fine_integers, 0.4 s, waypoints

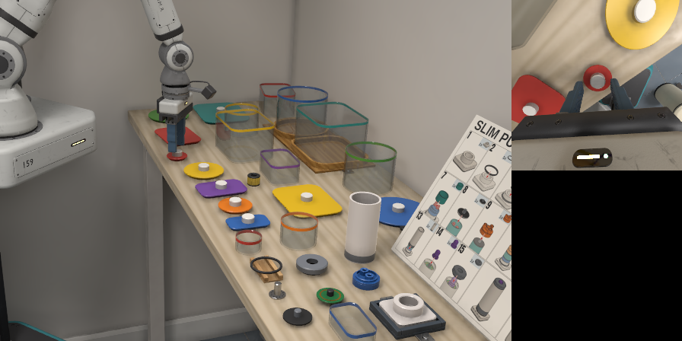R 313 305 38, 0 -1 -100, 26 -97 1, 44. Base. Camera 1300 -1060 671, -45 81 -38, 87 50 4
31275,30468,3804,31084,4084,-4,4351,0,0,0

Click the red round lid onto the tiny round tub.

31526,30335,2314,31142,3964,38,522,1,0,0
